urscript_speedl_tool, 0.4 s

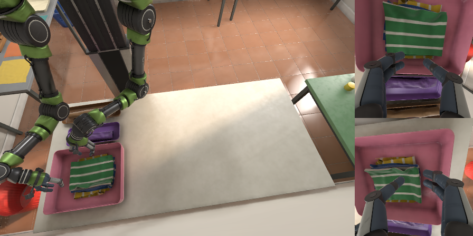R -620 895 63, 16 97 -20, -97 12 -20, 38, tips 0 -28 145, 12 27 147, -12 27 146. L -510 888 233, -8 95 -30, -98 -13 -16, 38, tips 0 28 146, 12 -27 147, -12 -27 146. Base. Camera 1057, -1 90 44, 100 1 0

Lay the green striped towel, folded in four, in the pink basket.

speedl(in_tool([-0.003, -0.011, -0.040, -0.06, 0.12, 0.00]), a=5) # right
rq_move(175) # right
set_thumb([0.000, 0.000, 0.000]) # right
set_index([0.000, 0.003, 0.000]) # right
set_middle([0.000, 0.003, 0.000]) # right
speedl(in_tool([-0.001, -0.118, -0.052, 0.04, 0.05, 0.03]), a=5) # left
rq_move(176) # left
set_thumb([0.000, 0.000, 0.000]) # left
set_index([0.000, 0.000, 0.000]) # left
set_middle([0.000, 0.000, 0.000]) # left
set_base([0.000, 0.000, 0.000])
